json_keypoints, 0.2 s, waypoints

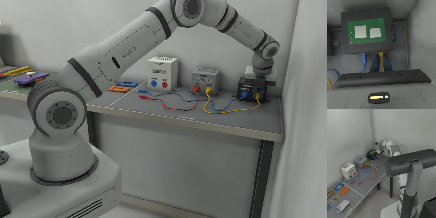R 816 -103 43, 37 19 -91, 45 -89 0, 12. Base. Camera -165 -600 399, 63 67 -38, 73 -68 1
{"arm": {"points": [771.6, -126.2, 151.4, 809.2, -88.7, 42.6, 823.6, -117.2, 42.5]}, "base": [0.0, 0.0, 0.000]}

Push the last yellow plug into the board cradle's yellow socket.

{"arm": {"points": [771.6, -126.3, 151.9, 812.1, -94.0, 43.2, 821.2, -111.9, 43.1]}, "base": [-0.1, 0.0, 0.000]}
